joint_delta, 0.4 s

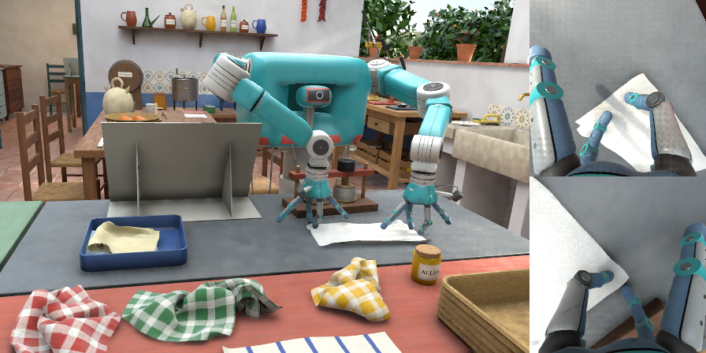R joints 87 36 -105 93 -89 57 77, 447 -134 16, 0 0 -100, -100 8 0, 20, tips 0 -17 123, 96 0 108, 0 16 123, -96 0 108. L joints 82 21 -92 51 -84 70 41, 564 112 22, 0 1 -100, 100 -8 0, 28, tips 0 21 123, 96 0 108, 0 -20 123, -96 0 108. Torso joints 475. Base. Camera 1489 -644 452, -91 32 -26, 32 95 4

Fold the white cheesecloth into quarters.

R494494498492498497498500t500500500i500500500m500500500r500500500 L490490498484497492494499t500501500i500500500m500500499r501500500
